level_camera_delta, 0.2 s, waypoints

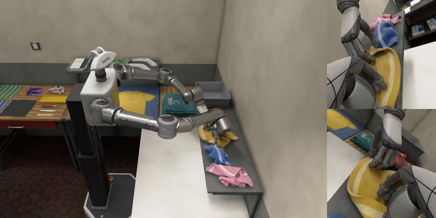R 335 1129 1175, 0 100 0, 9 0 100, 46, tips 13 19 134, 25 81 136, 6 82 135, -12 82 131. L 273 1146 1319, 2 100 -3, -53 4 85, 34, tips 15 -26 134, 25 -76 135, 7 -76 135, -11 -76 132. Base. Camera 1485, 0 61 80, 100 0 0

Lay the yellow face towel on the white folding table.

R500504500499500500501t500501500i500500500m500501500r500500500 L501503501500500500496t500496500i500501500m500502500r500504500 B500500500
